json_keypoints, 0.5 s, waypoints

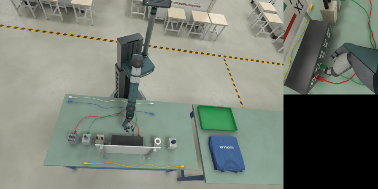R 604 -323 921, 77 17 -62, -40 -63 -67, 18, tips 15 24 124, 15 70 125, 7 43 73. Base. Camera 919 -593 2248, -39 35 -85, 48 87 14
{"arm": {"points": [511.4, -342.8, 994.6, 611.4, -310.9, 933.3, 596.3, -334.5, 908.1], "thumb": [15.1, 23.7, 124.1], "index": [15.2, 69.8, 125.2], "middle": [6.6, 43.0, 73.5]}, "base": [0.0, 0.0, 0.000]}

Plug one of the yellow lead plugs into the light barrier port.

{"arm": {"points": [493.7, -255.3, 1053.8, 569.8, -195.9, 980.2, 567.4, -228.0, 961.3], "thumb": [14.9, 23.9, 124.1], "index": [15.1, 69.8, 125.0], "middle": [6.6, 43.5, 74.1]}}
